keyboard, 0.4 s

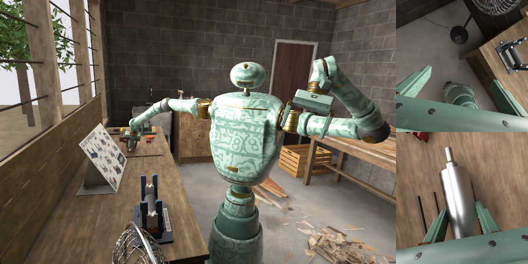R -488 577 1588, -27 92 30, 95 20 24, 49. L 346 174 696, -33 91 -26, -84 -16 52, 110. Base. Camera 616, 1 27 96, 100 -4 0

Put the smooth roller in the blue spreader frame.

R> d2 r55 s6 q1 x10
